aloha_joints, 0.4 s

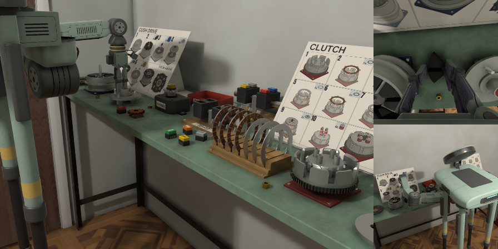R joints -95 102 84 101 77 94 -3, 590 347 34, 0 1 -100, -7 -100 -1, 42. Torso joints 591. Base. Camera -61 -1011 356, 57 76 -31, 81 -59 1
[-1.661, 1.782, 1.461, 1.759, 1.348, 1.637, -0.044, 0.35, 0.591, 0.000, 0.000, 0.000]

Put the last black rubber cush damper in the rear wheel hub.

[-1.662, 1.782, 1.461, 1.760, 1.349, 1.637, -0.044, 0.01, 0.591, 0.000, 0.000, 0.000]
